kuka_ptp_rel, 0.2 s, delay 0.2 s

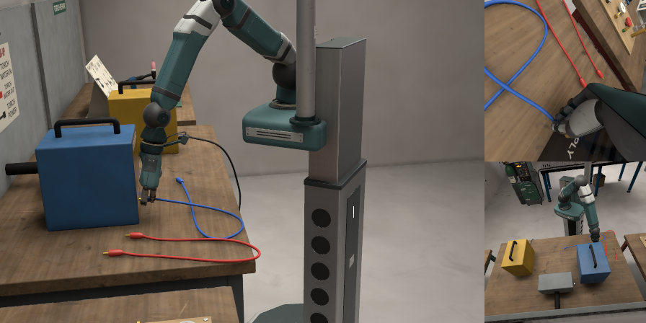R joints -63 42 108 15 -57, 303 432 914, 40 -32 -86, -34 82 -47, 8, tips 21 34 126, 22 53 126, 4 62 124. Torso joints 728. Base. Camera -631 1585 1507, 46 -83 -32, -88 -47 -3

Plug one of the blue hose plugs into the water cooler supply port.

PTP_REL {A1 0.07, A2 0.20, A3 -0.42, A4 0.22, A5 -0.07}
GRIP(0.0)
